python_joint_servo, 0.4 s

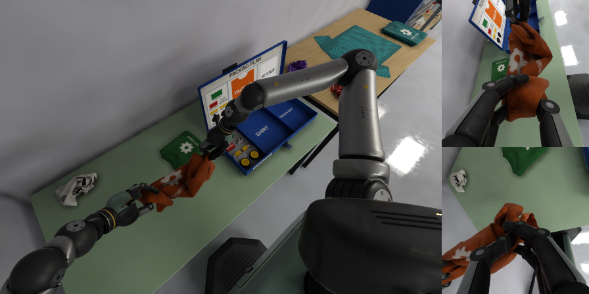R joints 123 47 -119 121 -49 14 -77, 503 -111 377, 16 40 -90, -39 -81 -44, 0, tips 0 -6 144, 23 -10 141, 0 11 150, -23 -2 144. L joints 76 72 -63 128 -54 14 142, 485 139 429, 26 -71 -65, -92 2 -39, 0, tips 0 3 142, 23 12 140, 0 -10 150, -23 11 141. Torso joints 872. Base. Camera 191 115 1053, 38 -36 -85, -65 -76 3
right.servo_j([2.141, 0.825, -2.072, 2.120, -0.853, 0.236, -1.340])
right.gripper.move(0.000)
right.move_thumb(0.000, -0.006, 0.144)
right.move_index(0.023, -0.010, 0.141)
right.move_middle(0.000, 0.011, 0.150)
right.move_ring(-0.023, -0.002, 0.144)
left.servo_j([1.324, 1.256, -1.105, 2.239, -0.943, 0.250, 2.486])
left.gripper.move(0.000)
left.move_thumb(0.000, 0.003, 0.142)
left.move_index(0.023, 0.012, 0.140)
left.move_middle(0.000, -0.010, 0.150)
left.move_ring(-0.023, 0.011, 0.141)
torso.move(0.872)
base.move(0.000, 0.000, 0.000)

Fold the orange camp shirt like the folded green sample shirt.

right.servo_j([2.120, 0.846, -2.070, 2.129, -0.846, 0.222, -1.278])
right.move_thumb(0.000, 0.013, 0.133)
right.move_index(0.023, -0.011, 0.141)
right.move_middle(0.000, -0.009, 0.141)
right.move_ring(-0.023, -0.006, 0.142)
left.servo_j([1.362, 1.256, -1.077, 2.240, -0.998, 0.276, 2.599])
left.move_thumb(0.000, -0.015, 0.131)
left.move_index(0.023, 0.013, 0.140)
left.move_middle(0.000, 0.014, 0.139)
left.move_ring(-0.023, 0.013, 0.140)
